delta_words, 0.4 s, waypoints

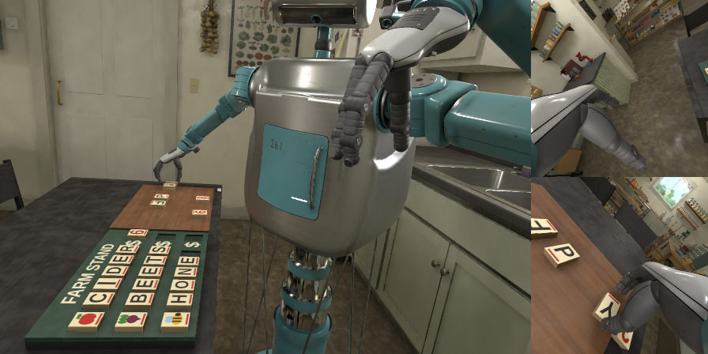R -376 429 1390, 0 100 -1, -96 0 -27, 60, tips 15 9 125, 21 84 125, 4 84 125. L 118 51 344, 0 100 0, 73 0 68, 96, tips 15 12 123, 21 -106 124, 4 -106 125. Base. Camera 1234, 2 27 96, 100 -9 0

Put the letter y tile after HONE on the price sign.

R left 3 down 4 away 4 cw 2 open 1t500500500i500500500m500500500 L right 0 B500500500
